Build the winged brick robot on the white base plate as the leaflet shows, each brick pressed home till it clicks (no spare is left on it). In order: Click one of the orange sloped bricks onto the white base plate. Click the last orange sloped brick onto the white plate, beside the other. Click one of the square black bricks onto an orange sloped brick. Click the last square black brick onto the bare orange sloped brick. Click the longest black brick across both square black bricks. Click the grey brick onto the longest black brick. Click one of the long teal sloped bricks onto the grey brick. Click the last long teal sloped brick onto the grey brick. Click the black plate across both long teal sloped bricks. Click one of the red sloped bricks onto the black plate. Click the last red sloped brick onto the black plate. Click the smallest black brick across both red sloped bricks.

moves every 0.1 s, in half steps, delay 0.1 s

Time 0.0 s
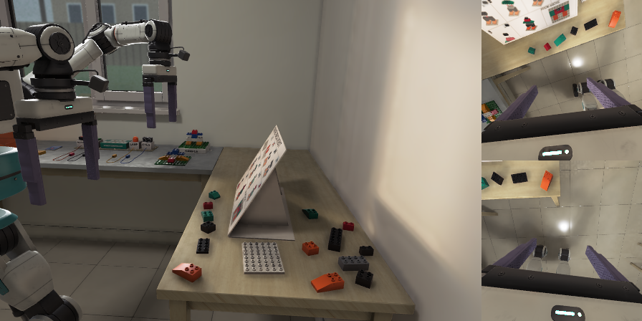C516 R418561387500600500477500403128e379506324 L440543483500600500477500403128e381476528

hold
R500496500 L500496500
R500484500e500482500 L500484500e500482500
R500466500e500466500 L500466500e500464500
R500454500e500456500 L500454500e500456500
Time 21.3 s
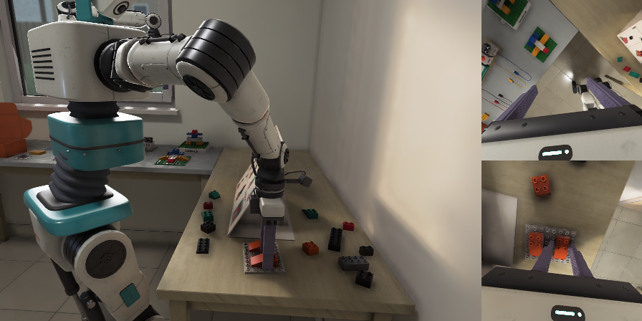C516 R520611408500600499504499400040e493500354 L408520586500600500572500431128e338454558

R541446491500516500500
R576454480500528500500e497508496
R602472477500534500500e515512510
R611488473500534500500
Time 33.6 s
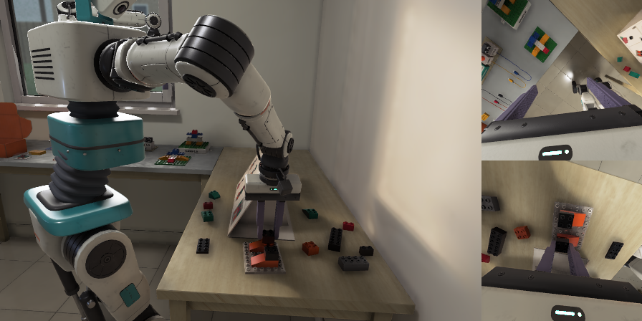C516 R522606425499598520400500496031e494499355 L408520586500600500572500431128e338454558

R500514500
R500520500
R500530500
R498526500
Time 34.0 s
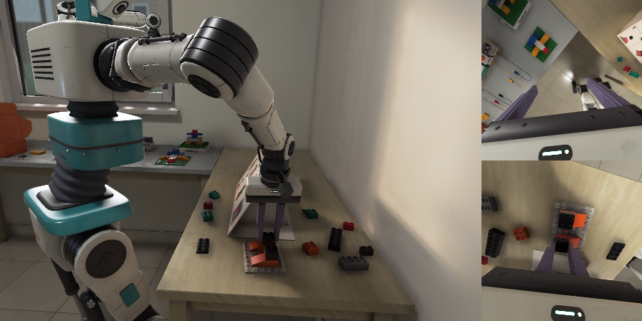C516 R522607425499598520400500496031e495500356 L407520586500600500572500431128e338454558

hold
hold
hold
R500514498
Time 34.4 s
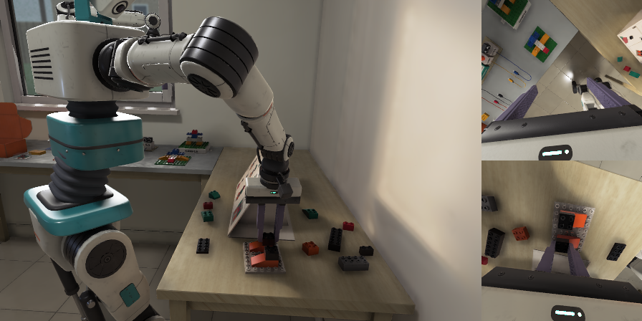C516 R522607425499598520400500496031e495500356 L407520586500600500572500431128e338454558

R500504498500500502510
R500502498500500502509
hold
R498500500
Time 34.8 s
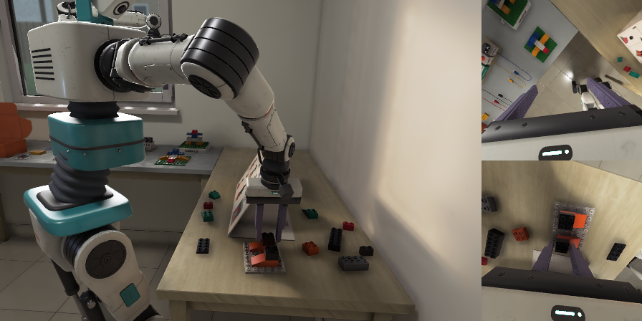C516 R522608425498598520400499496041e495500355 L408520586500600500572500431128e338454558

R500494500
R502474500
R508450501500500498514e480500484
R535438504e487504490
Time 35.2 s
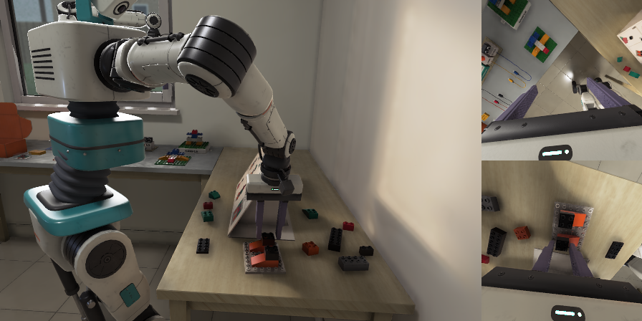C516 R522602425499598520400500496040e492499353 L408520586500600500572500431128e338454558

R565440506e505508505
R594464512
R610490520498502502500
R613510528488522504500
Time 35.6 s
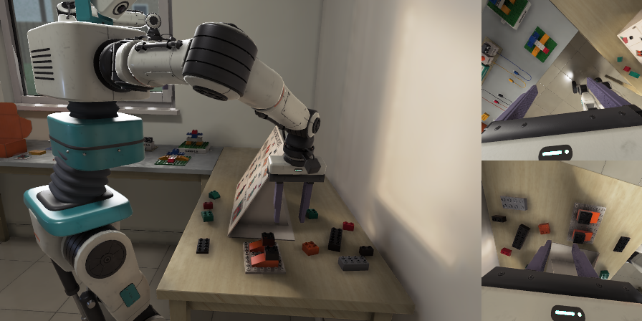C516 R541594427498598520400499496054e499501359 L408520586500600500572500431128e338454558

R609524532478542503500
R605536535472552502500
R599544535472552502500
R579554530482534498500
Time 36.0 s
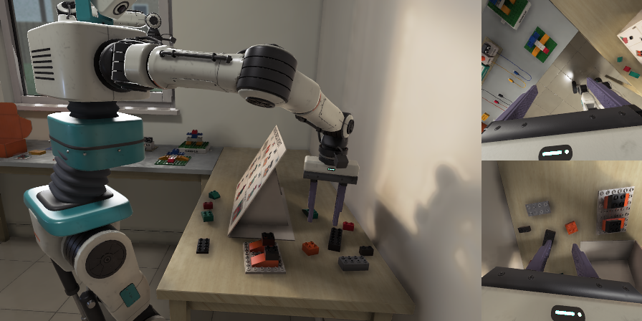C516 R564600435498600503405498531054e516506383 L408520586500600500572500431128e338454558

R551558522
R525538509
R508514501
hold
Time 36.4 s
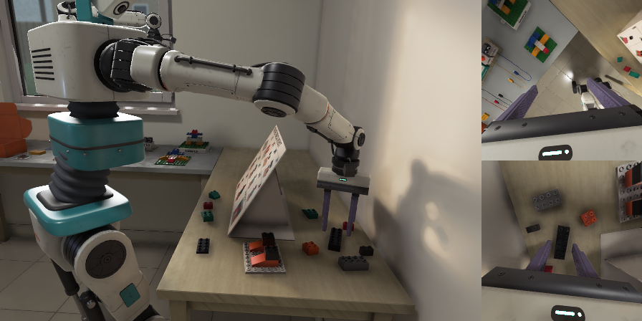C516 R571608438499600500407500536054e519510393 L408520586500600500572500431128e338454558

R500502498
R502504498
R500514498
R498526500
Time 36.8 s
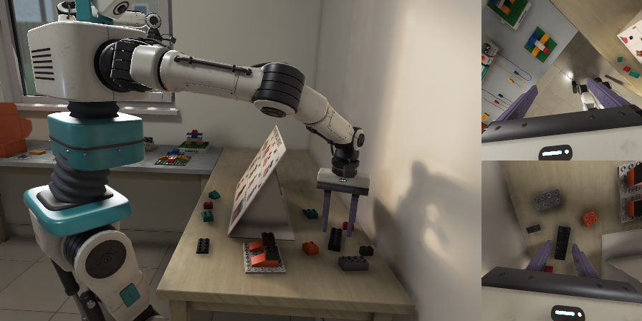C516 R571609438500600500407500536054e519511393 L408520586500600500572500431128e338454558

R500528502
R500520500500500500460
R500512500500500500460
R500506500500500500460
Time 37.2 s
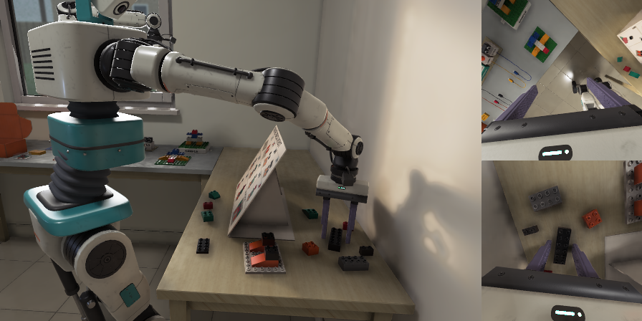C516 R571614438500600499407500536054e520513395 L408520586500600500572500431128e338454558

hold
R500500500
hold
hold
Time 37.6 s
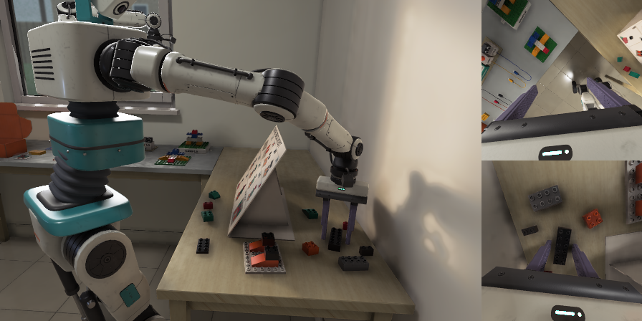C516 R571614438500600499407500536039e520513395 L408520586500600500572500431128e338454558

R500500500500500500461
hold
hold
R498474498e498482488
R491448495e497466474
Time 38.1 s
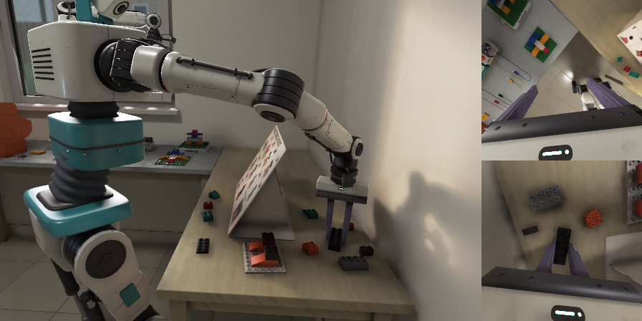C516 R571612438500600499407500536031e520512394 L408520586500600500572500431128e338454558

R473430481500494500500e485464446
R451426466500486500500
R433432454500482502500
R419444450500478502500
